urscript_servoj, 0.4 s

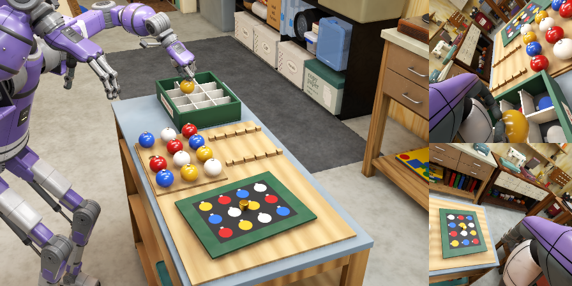R joints 137 54 -50 100 -100 113 -141, 489 -271 408, 0 0 -100, 100 0 0, 96, tips 15 -12 123, 21 106 124, 4 106 125, -13 107 122. L joints 110 93 -74 121 82 -52 -5, 471 362 144, 16 18 -97, -85 53 -4, 1, tips 17 -35 106, 19 -56 108, 6 -45 62, -10 -43 55. Torso joints 348. Base. Camera 1016 -1058 825, -26 81 -53, 96 29 -2
servoj([2.3833, 0.9447, -0.8696, 1.7407, -1.7441, 1.9715, -2.4596]) # right
rq_move(0) # right
set_thumb([0.015, -0.012, 0.123]) # right
set_index([0.021, 0.106, 0.124]) # right
set_middle([0.004, 0.106, 0.125]) # right
set_ring([-0.013, 0.107, 0.122]) # right
servoj([1.9183, 1.6279, -1.2953, 2.1192, 1.4299, -0.9156, -0.0817]) # left
rq_move(254) # left
set_thumb([0.017, -0.035, 0.106]) # left
set_index([0.019, -0.056, 0.108]) # left
set_middle([0.006, -0.045, 0.062]) # left
set_ring([-0.010, -0.043, 0.055]) # left
set_torso([0.348])
set_base([0.000, 0.000, 0.0000])

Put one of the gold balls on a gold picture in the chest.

servoj([1.8711, 1.6987, -1.2689, 1.9296, 1.4301, -0.9060, -0.0776]) # left
rq_move(255) # left
set_thumb([0.018, -0.041, 0.104]) # left
set_index([0.020, -0.052, 0.105]) # left
set_base([0.000, 0.000, -0.0001])
